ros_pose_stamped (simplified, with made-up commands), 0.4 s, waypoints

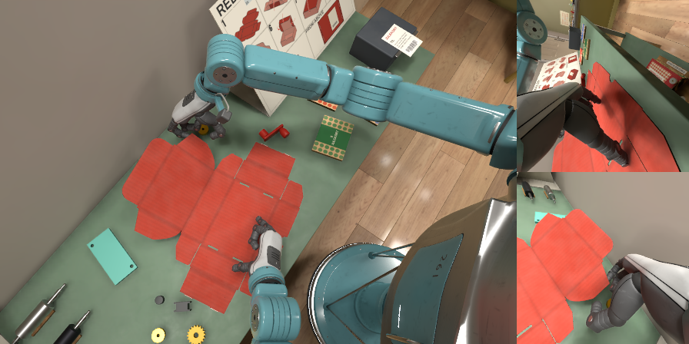R 666 -121 72, -27 17 -95, 92 33 -20, 30, tips 16 16 107, 16 78 108, 6 44 74. L 474 39 11, 59 -1 -81, 1 100 -1, 72, tips 15 13 123, 15 -105 124, 6 -44 74. Base. Camera 417 109 770, 13 -29 -95, -91 -42 0
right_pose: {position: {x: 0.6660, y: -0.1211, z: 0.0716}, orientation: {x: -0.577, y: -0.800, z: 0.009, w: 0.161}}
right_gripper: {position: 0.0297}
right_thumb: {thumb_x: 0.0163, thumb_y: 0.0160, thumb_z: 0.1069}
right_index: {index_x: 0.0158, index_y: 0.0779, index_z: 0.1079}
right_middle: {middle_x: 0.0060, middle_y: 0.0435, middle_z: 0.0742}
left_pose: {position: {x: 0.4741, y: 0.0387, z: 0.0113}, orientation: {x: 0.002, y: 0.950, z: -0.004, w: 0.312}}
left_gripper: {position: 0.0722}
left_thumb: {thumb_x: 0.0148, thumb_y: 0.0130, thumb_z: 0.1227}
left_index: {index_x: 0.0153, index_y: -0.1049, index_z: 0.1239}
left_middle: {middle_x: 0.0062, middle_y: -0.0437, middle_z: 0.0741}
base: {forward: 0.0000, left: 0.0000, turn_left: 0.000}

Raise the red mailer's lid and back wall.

right_pose: {position: {x: 0.5920, y: -0.1220, z: 0.1269}, orientation: {x: -0.579, y: -0.799, z: 0.010, w: 0.164}}
right_thumb: {thumb_x: 0.0165, thumb_y: 0.0159, thumb_z: 0.1067}
right_index: {index_x: 0.0158, index_y: 0.0774, index_z: 0.1077}
right_middle: {middle_x: 0.0060, middle_y: 0.0428, middle_z: 0.0741}
left_pose: {position: {x: 0.4742, y: 0.0413, z: -0.0042}, orientation: {x: 0.003, y: 0.953, z: 0.005, w: 0.301}}
left_gripper: {position: 0.0574}
left_thumb: {thumb_x: 0.0248, thumb_y: -0.0050, thumb_z: 0.1267}
left_index: {index_x: 0.0208, index_y: -0.0897, index_z: 0.1280}
